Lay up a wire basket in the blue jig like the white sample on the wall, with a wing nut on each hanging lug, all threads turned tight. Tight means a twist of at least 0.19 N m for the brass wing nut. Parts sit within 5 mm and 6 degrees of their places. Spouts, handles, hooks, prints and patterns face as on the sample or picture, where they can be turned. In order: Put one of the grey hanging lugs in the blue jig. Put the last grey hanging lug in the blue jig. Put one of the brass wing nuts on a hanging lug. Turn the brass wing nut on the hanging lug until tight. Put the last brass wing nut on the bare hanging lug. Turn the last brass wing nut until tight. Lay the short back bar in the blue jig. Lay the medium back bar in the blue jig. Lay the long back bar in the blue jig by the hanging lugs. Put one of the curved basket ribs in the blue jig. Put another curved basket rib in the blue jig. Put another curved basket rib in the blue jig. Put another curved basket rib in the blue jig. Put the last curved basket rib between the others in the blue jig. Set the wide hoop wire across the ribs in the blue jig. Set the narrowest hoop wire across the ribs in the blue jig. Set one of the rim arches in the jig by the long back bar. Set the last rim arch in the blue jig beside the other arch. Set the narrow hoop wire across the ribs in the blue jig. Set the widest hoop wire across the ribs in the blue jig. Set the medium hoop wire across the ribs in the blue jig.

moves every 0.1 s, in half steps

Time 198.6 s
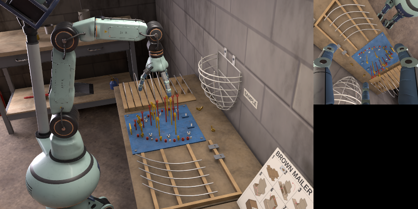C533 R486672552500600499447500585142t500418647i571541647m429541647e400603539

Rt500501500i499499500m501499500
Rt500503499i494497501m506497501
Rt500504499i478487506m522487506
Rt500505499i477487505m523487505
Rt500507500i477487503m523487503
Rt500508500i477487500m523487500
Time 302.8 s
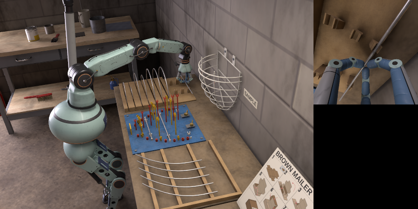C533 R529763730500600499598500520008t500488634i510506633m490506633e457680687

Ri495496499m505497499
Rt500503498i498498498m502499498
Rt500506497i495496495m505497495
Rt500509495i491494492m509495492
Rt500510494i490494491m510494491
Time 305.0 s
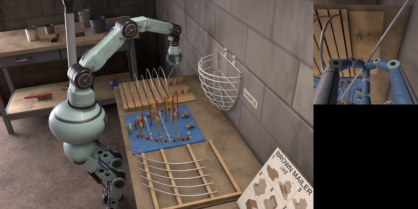C533 R513729728501600500592499460002t500488633i506504632m494505632e443643681

R495454449501582502500
R497458438501582502500
R500460428500582500500
R504464423500578500500
R504468420501576502500
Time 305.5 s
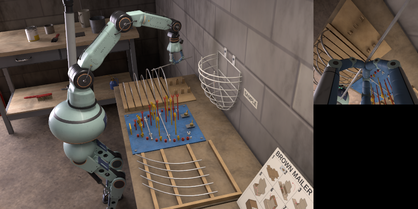C533 R512718713501600501545500411002t500488633i506504632m494505632e439631670

R505472415501576502500
R507474414501574502500
R507476411501572502500
R508478408501572502500
R508482405501568502500
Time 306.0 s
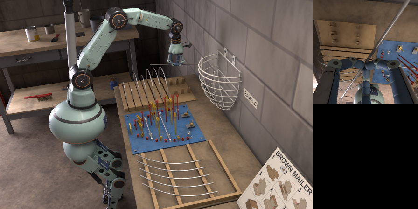C533 R514710686501600502470503405002t500488633i506504632m494505632e434623658

R509486407501564502500
R508490413501560502500
R506494416501556502500
R507496421501550502500
R507496418501548502500
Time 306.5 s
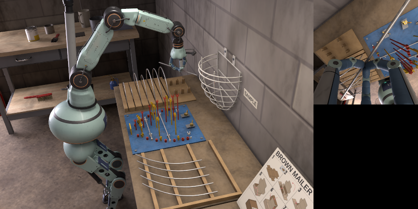C533 R515708663502600504424504435002t500488633i506504632m494505632e433620649

R507502411501548502500
R507508401501550502500
R505516398500548503500
R504524396500544503500
R503538394501534502500
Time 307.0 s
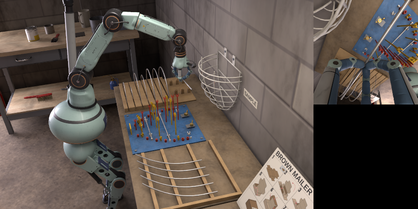C533 R517711636502600504403503475002t500488633i506504632m494505632e434620639

R501552398500522500500
R498570412
R495582432500504500500
R496586456
R496586474
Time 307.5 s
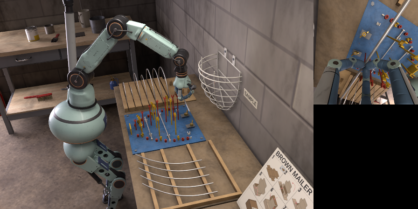C533 R516730615502600505401502486002t500488633i506504632m494505632e441627630

R496584491497498500500
R497580500
R497578502
R498576501
R500574500
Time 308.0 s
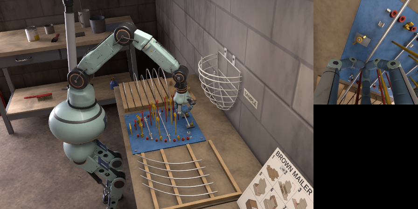C533 R515752614501600504401502485002t500488633i506504632m494505632e449636628

R500566500
R500548500
R498532501
R498514501
hold
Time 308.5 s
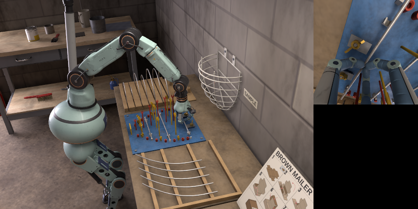C533 R515764614502600504401502485002t500488633i506504632m494505632e454642627

hold
hold
hold
R502502496496498498500
R504506495492494496500
R502510496
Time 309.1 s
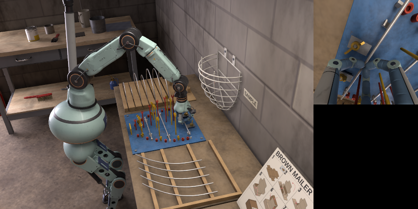C533 R515765613503600502401503483002t500488633i506504632m494505632e454642628

R502512499497498500500
R500512500
R498510501
R498506504
R499504508
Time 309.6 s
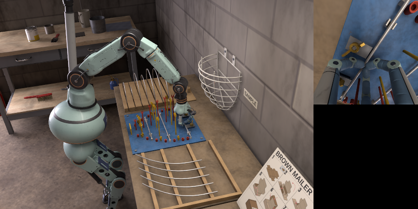C533 R515768614503600500402503482002t500488633i506504632m494505632e455643628

R500504507
R500504503
hold
hold
hold
Rt500503498m502497498
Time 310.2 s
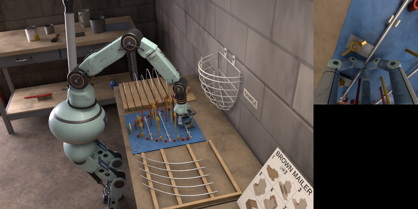C533 R515769614503600500402503482002t500488633i506504632m494505632e455644629

Rt500501499i501500499m499499499
Rt500499499i505502500m495502500
Rt500498500i506503501m494502501
Ri505502501m494502501
Rt500499500
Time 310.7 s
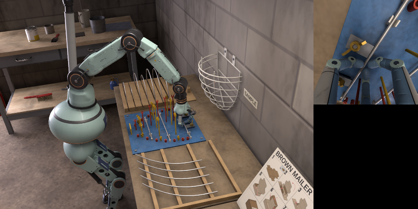C533 R515769614503600500402503482012t500486633i512507633m488507633e455644629

Ri501500500m499501500
hold
hold
R499480498t500498500i502501500m499500500
R500458497
R501444494i501501500
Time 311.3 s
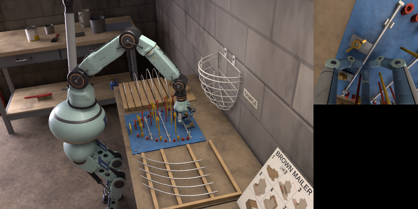C533 R515763614503600500402503482015t500484632i514508633m487508633e453641629

R501438494
R500434497
R502430499
R500430497
R500430497
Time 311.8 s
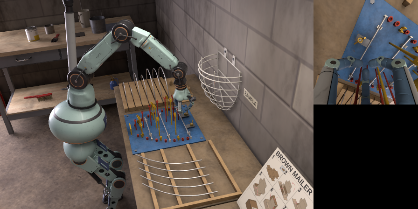C533 R515744613503600500402503482016t500484632i514508633m486508633e446632630

R502430499
R498428501500496500500
R484424509498474501500
R471422518500450503500
R460430524498432504500
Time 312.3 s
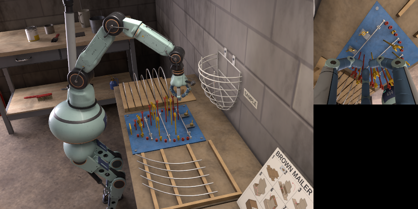C533 R511724616503600500409503458016t500484632i514508633m486508633e436622632

R457440526498424504500
R454444528498418504500
R454452528498418504500
R457468526500426503500
R467488519500442503500
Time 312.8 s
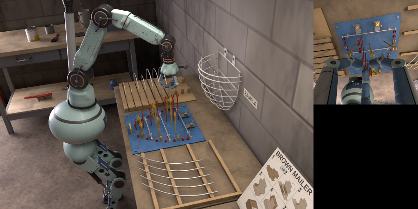C533 R499712623500600499459500409016t500484632i514508633m486508633e423613637

R483498510500468503500
R495500504501488502500
hold
hold
hold
hold
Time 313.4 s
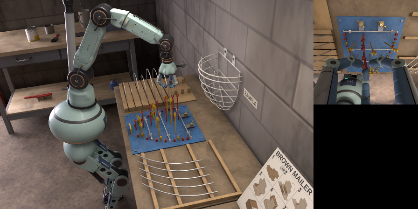C533 R498712624500600500469499405016t500484632i514508633m486508633e421612638

B498497500
B496493500
B494488500
B493484500
B491481500
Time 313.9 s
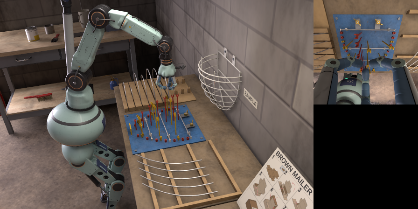C533 R496712618500600500469499405016t500484632i514508633m486508633e420612632

B489478500
B488474499
B486471499
B485469500
B484467500
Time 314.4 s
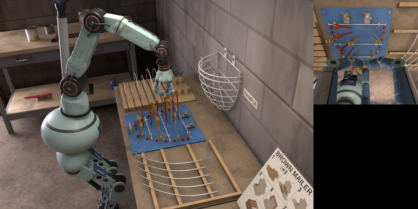C533 R493712603499600500468499405016t500484632i514508633m486508633e416612617

B483465500
B482463500
B483463500
B482463499
B481462499
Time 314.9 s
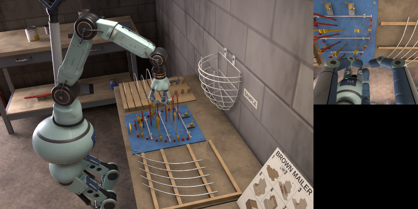C533 R487712579499600500468499405016t500484632i514508633m486508633e411612595

B482462500
B482462500
B483463499
B484466499
B484468500
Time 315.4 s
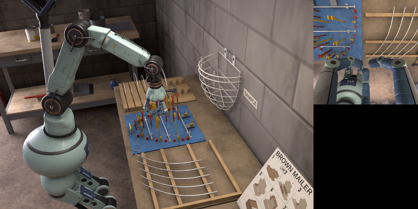C533 R482712559500600500468500405016t500484632i514508633m486508633e405612574

B485470500
B486471500
B488474500
B490478500
B491482500
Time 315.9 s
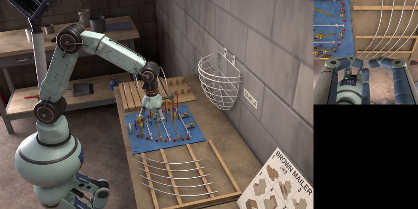C533 R477712542500600500468500405016t500484632i514508633m486508633e401612558

B493485500
B494488500
B496492500
hold
hold
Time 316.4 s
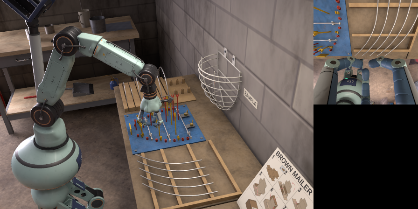C533 R476712537500600500468500405016t500484632i514508633m486508633e399612552

R503482500500496500500
R503468490500486500500
R506478474502462499500
R512502459503436498500
R515520449503420498500
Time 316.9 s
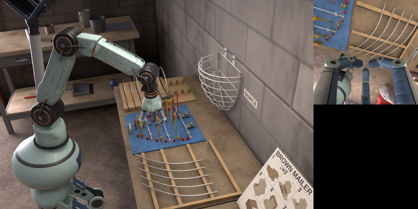C533 R478709531500600501503501400016t500484632i514508633m486508633e400612550

R516530444503412498500
R517536445502410496500
R517538445501408494500
R517540445501410494500
R516542447501412494500
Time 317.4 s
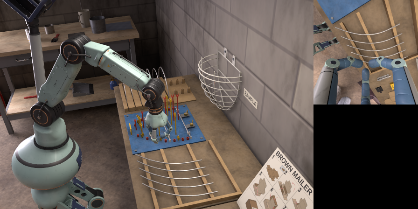C533 R482719516501600505576502436016t500484632i514508633m486508633e408618543

R516544447501412494500
R517546448503412493500
R517546448501414492500
R516548447500412490500
R514550448500412490500
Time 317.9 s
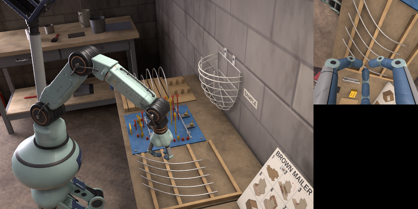C533 R487731502503600508599496512016t500484632i514508633m486508633e417627533

R514548451500416490500
R515552449500416490500
R515552452499418491500
R513556453499418488500
R513558453499422488500
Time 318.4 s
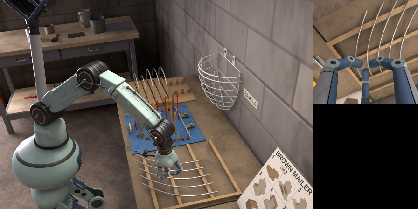C533 R491746489504599512561488578016t500484632i514508633m486508633e424639523

R511560460500432490500
R508556470500448493500
R505546484499470496500
R503538493
R500520500499498498500
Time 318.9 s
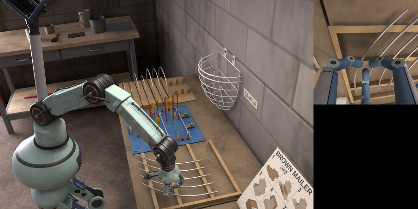C533 R492759483504599513532486594016t500484632i514508633m486508633e429651516

hold
R500500500
hold
hold
hold
R500512500
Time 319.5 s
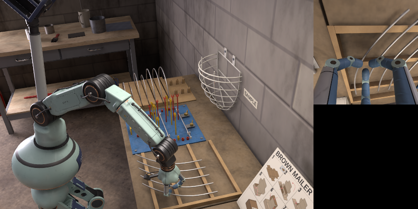C533 R492759483504599513532486594016t500484632i514508633m486508633e429651516

R500524500500502500500
R501532502
R502530503
R502526503
R500520503
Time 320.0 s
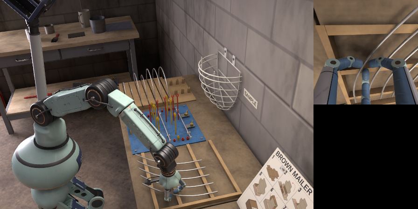C533 R493767484504599513533486593016t500484632i514508633m486508633e431655515

hold
R500504500
hold
Rm499501500
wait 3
Rm499500501
hold
hold
Rt500505500i495497500m503498501
Rm504498501
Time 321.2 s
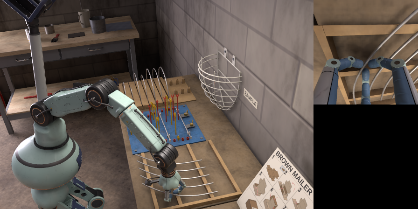C533 R492768484505599513533486593014t500485632i513508633m487508632e431655515

Rt500505500
Rt500499500i495497499m504497500
Ri495496499m504497500
Ri495496499m505497499
Ri496497499m505497499
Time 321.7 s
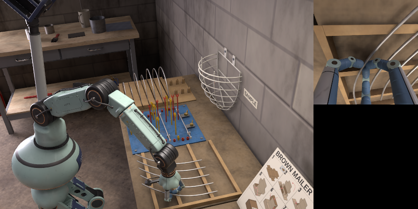C533 R492768484504599513533486593005t500486633i506504634m493505633e431655515

Rt500502499i498498498m502498498
Rt500506497i494496495m506496495
Rt500509495i490494491m509494491
Rt500509495i489494491m510494491
Ri489493491m510493491
hold
R500502500
Ri490494492
R500498500499500498500
R500490500498500494500
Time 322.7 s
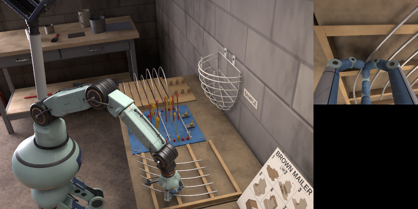C533 R492767484505599512533487594001t500488632i505503632m494504632e431655515

R500484503499498491500
R500482503499498491500t500506496i492495493m508495494
R499482506497496492500t500504498i495497496m505497497
R501482509497496492500t500503498i496497497m504497497
R501478509498496494500t500503499
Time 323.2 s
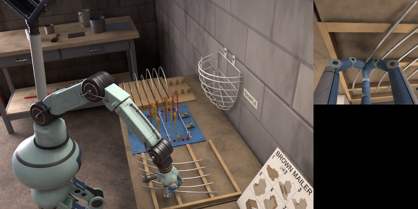C533 R493763485513599510529486595002t500488632i505504633m494504632e428649517

R501466502
R498452511502500499500t500504498i495496496m505496496
R493442535i494496495m506496495
R488446565503500498500t500505497i493496494
R482458592503500498500i492495493m507495494
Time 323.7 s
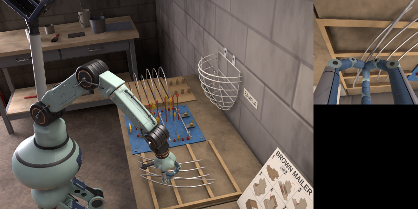C533 R491750496515598512528484595002t500488632i506504633m494505632e423638524

R479468607506502498500t500506496m508495493
R478476610506502498500i491494492m509494493
R478480612505502496500t500507496i490494492
R476482614505502496500t500508495i490494491m510493492
R477484615506500498500
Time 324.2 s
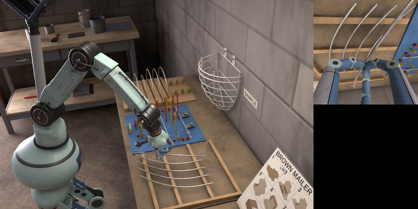C533 R485744527518597515529480593001t500488632i505503633m494505632e416625539

R477488615506500498500
R478492612505502496500
R479492614506502495500
R477494615508500497500
R478498612506500498500
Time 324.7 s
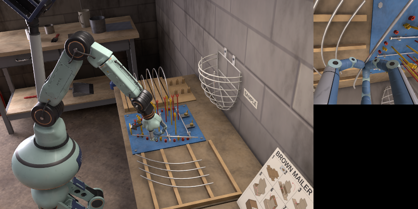C533 R480742555521596519530475592001t500488632i505503633m494505632e409618552

R477502615506500498500
R476508614505502496500
R480520596505502496500
R486538572
R493552542
